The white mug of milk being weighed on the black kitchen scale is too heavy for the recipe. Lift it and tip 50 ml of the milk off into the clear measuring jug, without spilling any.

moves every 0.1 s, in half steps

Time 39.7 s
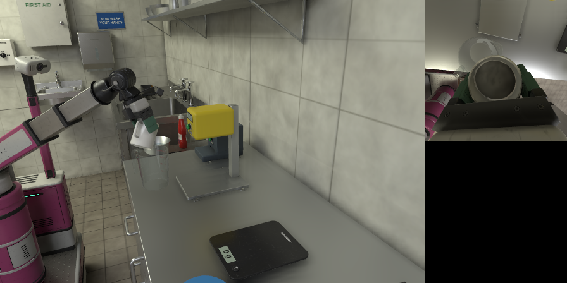C520 R438583506534594498563476426074e399548513

R488510509
R495504503
hold
hold
R499494496498500501500
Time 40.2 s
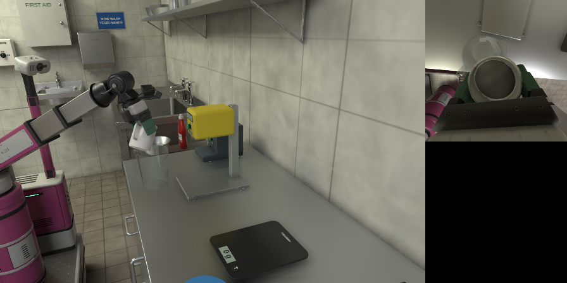C520 R437585508534594498563476426074e398550514

hold
hold
hold
hold
hold
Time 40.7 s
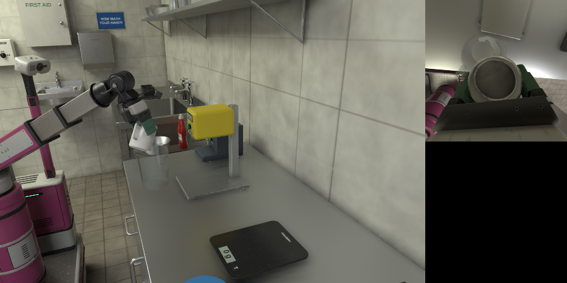C520 R437585507534594498563476427074e398550514

hold
hold
hold
R498496501497500503500
R500498500493500504500
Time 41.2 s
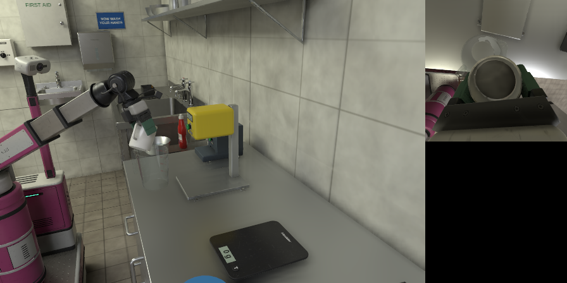C520 R437586507533594497563475427074e398550514

R500500500487500505500
R500502500486500508500
R500502500486500508500
R502500499487500507500
R500498500489500505500
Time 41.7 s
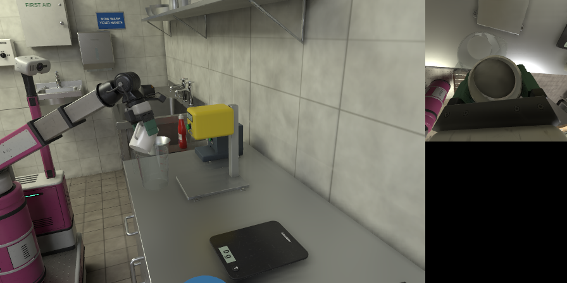C520 R438587508527595486565471430074e402551519

R498496501493500504500
R498496501495500503500
R499496498494500502500
R499496498496500501500
R498494501496500501500
